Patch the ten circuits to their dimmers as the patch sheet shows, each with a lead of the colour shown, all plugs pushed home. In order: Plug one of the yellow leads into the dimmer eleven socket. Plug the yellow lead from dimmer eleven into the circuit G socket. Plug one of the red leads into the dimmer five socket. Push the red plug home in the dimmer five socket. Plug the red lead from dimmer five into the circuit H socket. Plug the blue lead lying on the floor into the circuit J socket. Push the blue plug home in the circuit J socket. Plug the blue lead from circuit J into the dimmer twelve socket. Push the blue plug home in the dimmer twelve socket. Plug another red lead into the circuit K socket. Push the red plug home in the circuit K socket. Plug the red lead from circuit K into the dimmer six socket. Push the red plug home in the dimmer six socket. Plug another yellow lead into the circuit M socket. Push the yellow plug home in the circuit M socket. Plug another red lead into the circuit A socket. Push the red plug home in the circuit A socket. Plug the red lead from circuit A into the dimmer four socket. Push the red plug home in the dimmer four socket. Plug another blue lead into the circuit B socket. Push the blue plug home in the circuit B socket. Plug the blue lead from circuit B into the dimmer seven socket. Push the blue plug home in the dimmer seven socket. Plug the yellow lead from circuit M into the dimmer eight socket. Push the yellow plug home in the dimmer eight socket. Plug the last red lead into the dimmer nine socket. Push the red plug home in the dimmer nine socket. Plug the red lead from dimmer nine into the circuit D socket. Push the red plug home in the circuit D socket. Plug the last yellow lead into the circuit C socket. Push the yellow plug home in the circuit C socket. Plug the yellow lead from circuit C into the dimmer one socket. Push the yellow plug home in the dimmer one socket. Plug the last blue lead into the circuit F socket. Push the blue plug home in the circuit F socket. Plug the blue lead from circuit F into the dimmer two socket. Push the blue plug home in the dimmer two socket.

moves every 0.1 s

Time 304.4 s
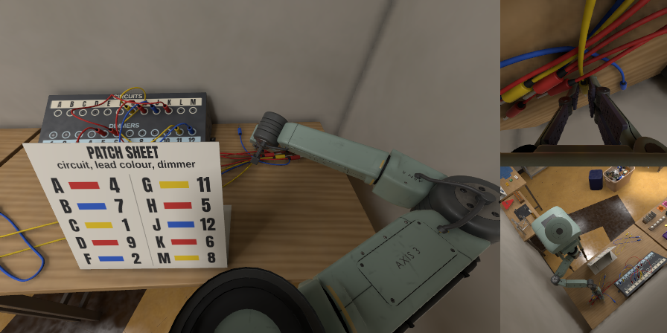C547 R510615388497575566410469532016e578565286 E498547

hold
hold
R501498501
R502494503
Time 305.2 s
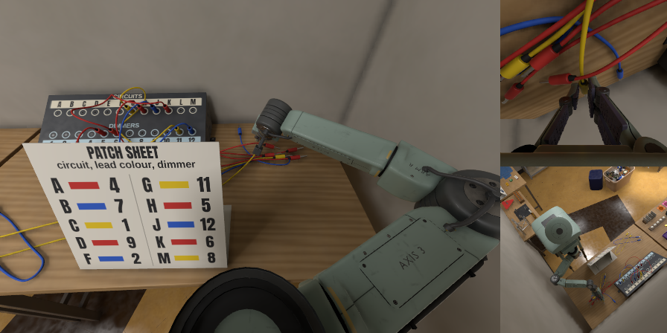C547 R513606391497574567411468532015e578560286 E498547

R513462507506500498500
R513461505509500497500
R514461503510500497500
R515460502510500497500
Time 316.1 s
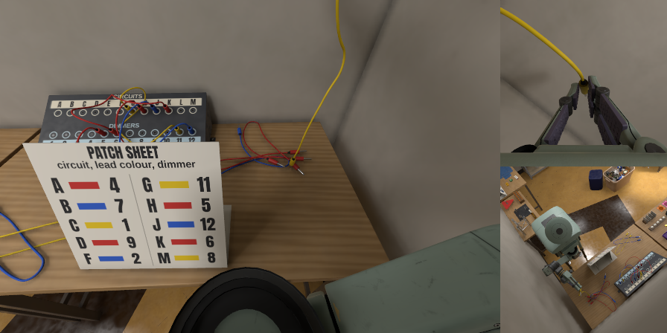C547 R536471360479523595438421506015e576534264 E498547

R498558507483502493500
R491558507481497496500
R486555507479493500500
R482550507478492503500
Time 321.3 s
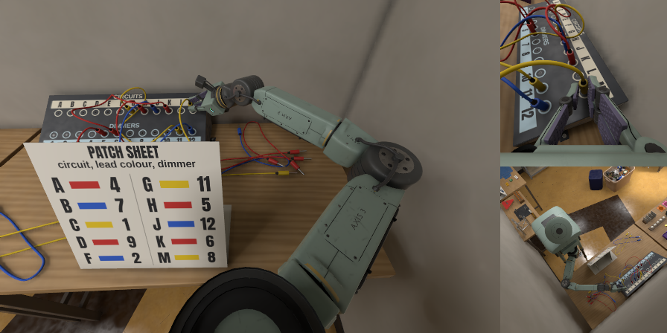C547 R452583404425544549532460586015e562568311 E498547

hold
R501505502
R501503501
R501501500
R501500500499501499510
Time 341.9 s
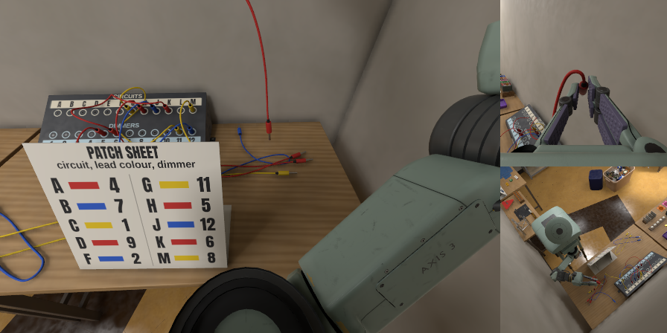C547 R506446374434493575574477563015e564529287 E498547

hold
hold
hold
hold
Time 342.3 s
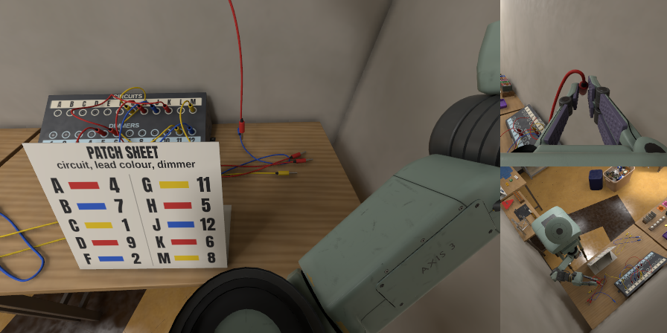C547 R506446374434493575574477563015e564529287 E498547

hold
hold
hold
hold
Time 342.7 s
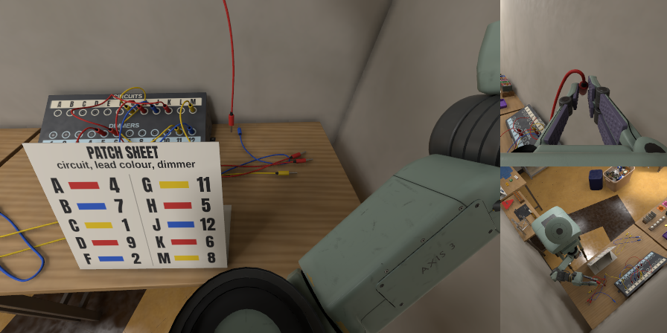C547 R506446374434493575574477563015e564529287 E498547

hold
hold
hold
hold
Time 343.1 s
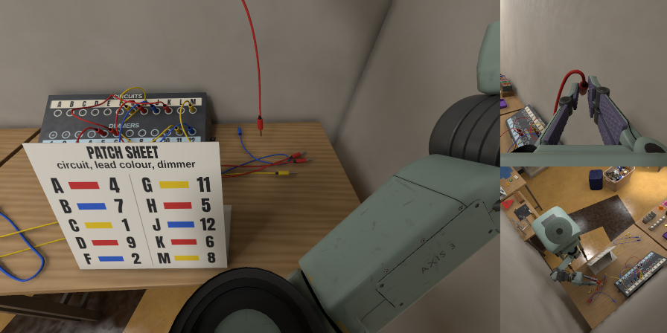C547 R506446374434493575574477563015e564529287 E498547

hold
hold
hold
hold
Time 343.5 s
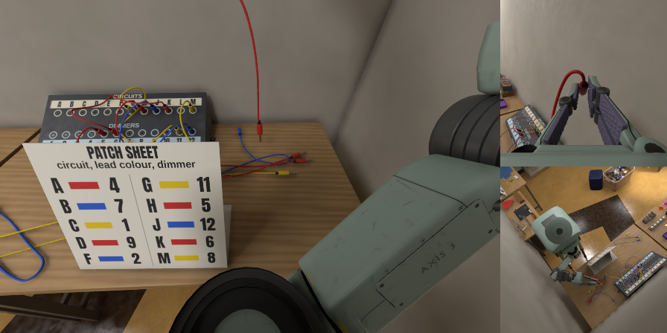C547 R506446374434493575574477563015e564529287 E498547

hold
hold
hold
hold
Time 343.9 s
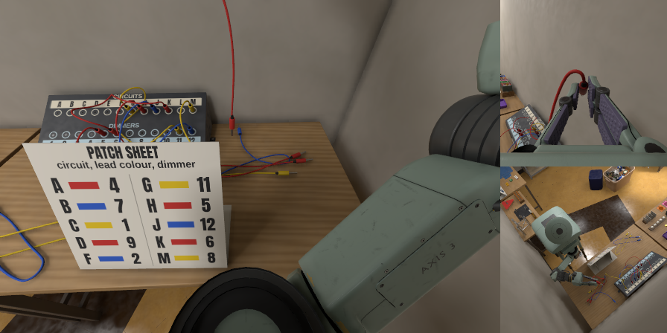C547 R506446374434493575574477563015e564529287 E498547

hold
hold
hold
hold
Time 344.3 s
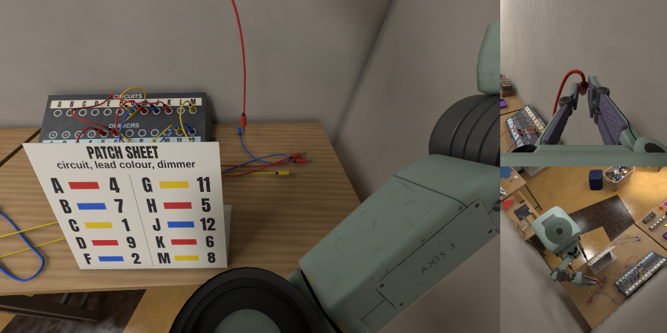C547 R506446374434493575574477563015e564529287 E498547

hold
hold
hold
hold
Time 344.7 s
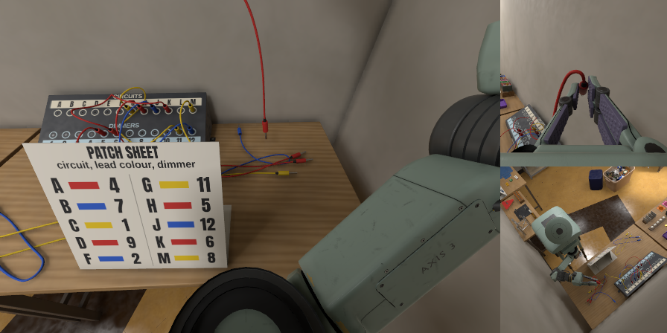C547 R506446374434493575574477563015e564529287 E498547

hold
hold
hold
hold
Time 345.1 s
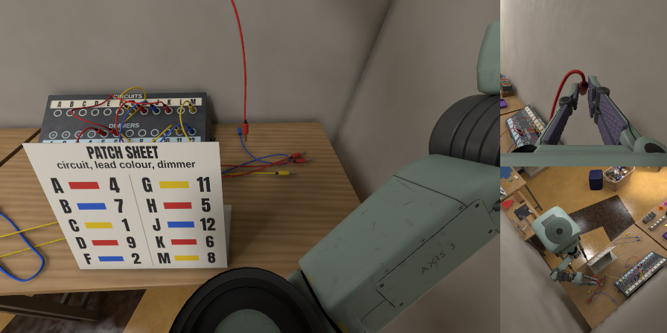C547 R506446374434493575574477563015e564529287 E498547

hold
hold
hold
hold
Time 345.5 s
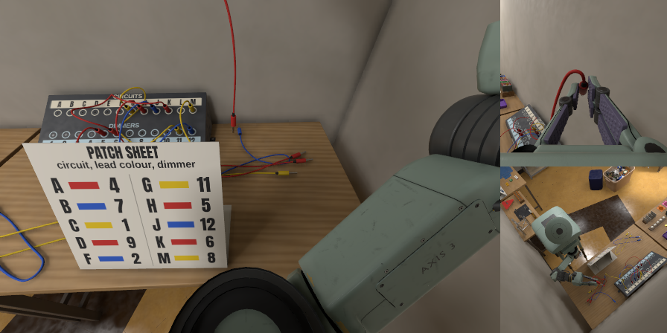C547 R506446374434493575574477563015e564529287 E498547

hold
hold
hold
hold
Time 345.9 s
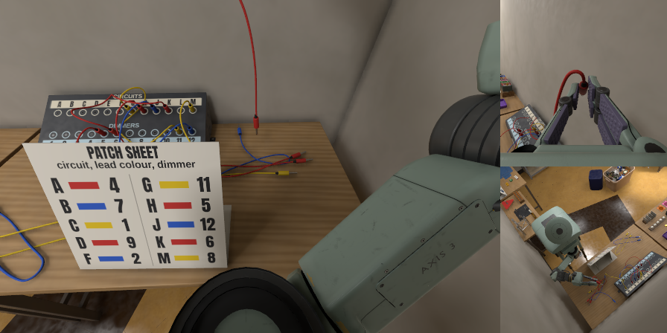C547 R506446374434493575574477563015e564529287 E498547

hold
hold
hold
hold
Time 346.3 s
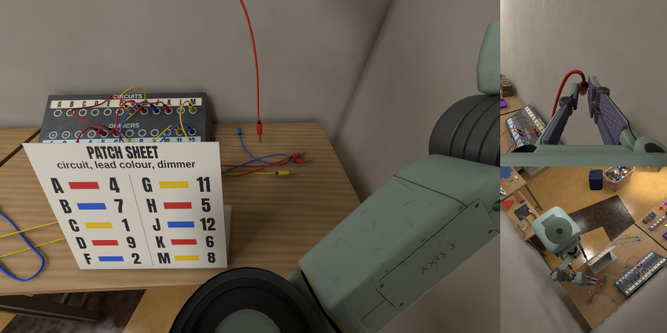C547 R506446374434493575574477563015e564529287 E498547

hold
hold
R503500497
R507500493500501500500
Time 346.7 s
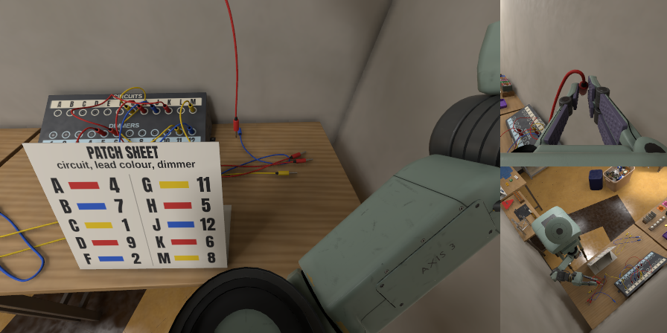C547 R506446374434492575574477563015e564529287 E498547

R512502488499502501500
R517505483498504502500
R523510479497509503500
R525515478495514505500
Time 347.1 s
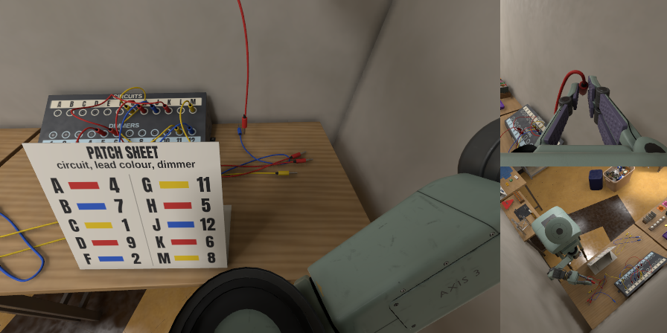C547 R514448367440492580579481558015e570531278 E498547

R524522479494518507500e520508453
R521528483493519508500e516511461
R518532487493520508500e512509463
R514535490493520508500e507505466
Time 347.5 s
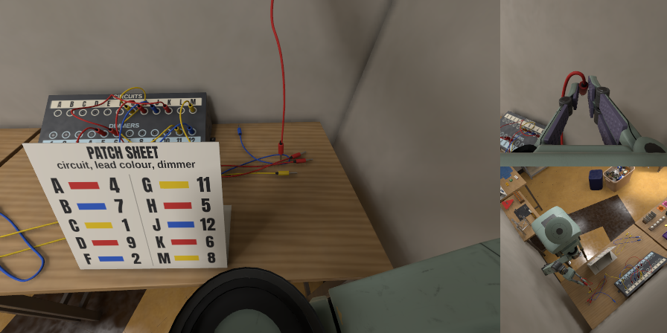C547 R523461359467495594594495533015e577536258 E498547

R509537492493519508500e503502471
R506539495493519508500e501500480
R503540498493518508500e500499489
R499541499494516507500e500500500
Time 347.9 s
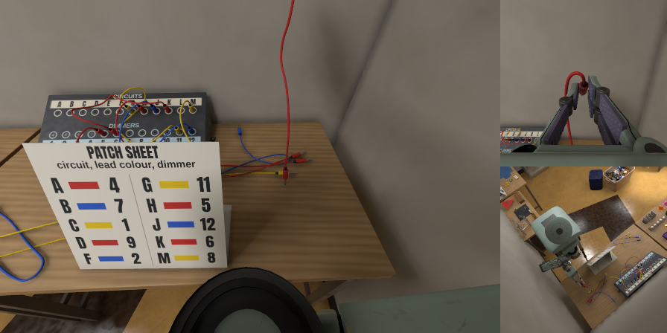C547 R526478356495502600599509504015e578536249 E498547

R494540501495513505500e501502508
R492537503496510504500
R492530503497506503500
R492523502
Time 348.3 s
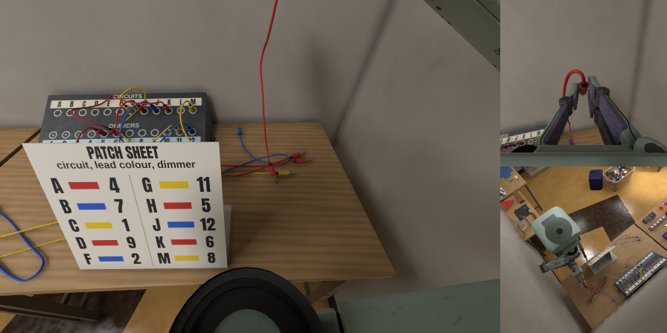C547 R524492357510507599598515489015e579537250 E498547

R494516502
R495510502500500500500
R497505501
R498503500
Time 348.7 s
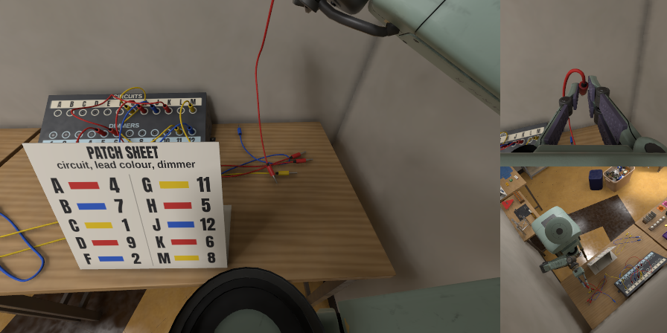C547 R521499358511507599598516488015e579537251 E498547

R500501500
hold
hold
hold
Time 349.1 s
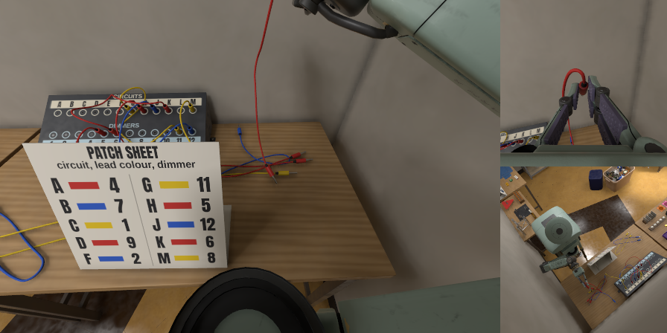C547 R521499358511508599598516488015e579538251 E498547

hold
hold
hold
hold
hold
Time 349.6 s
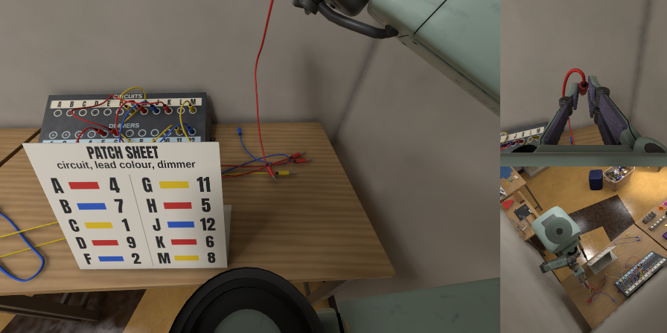C547 R521499358511508599598516488015e579538251 E498547

Re502507512
Re504513524
Re503514524
hold
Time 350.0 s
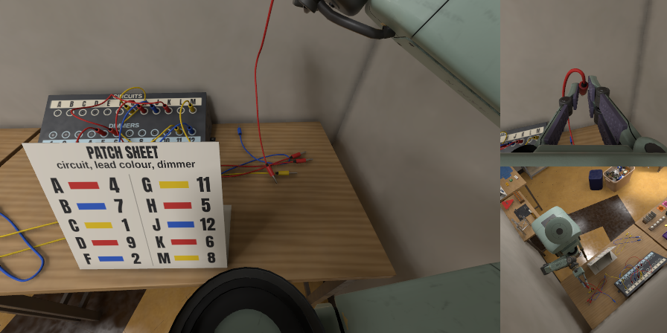C547 R521499358511508599598515488015e580542257 E498547

hold
R500500500500501500500
hold
hold
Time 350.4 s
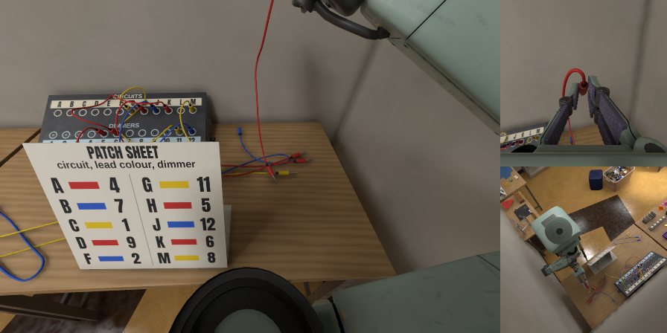C547 R521499358512508599598516487015e580542259 E498547

hold
B498503500
B493510500
B488519500
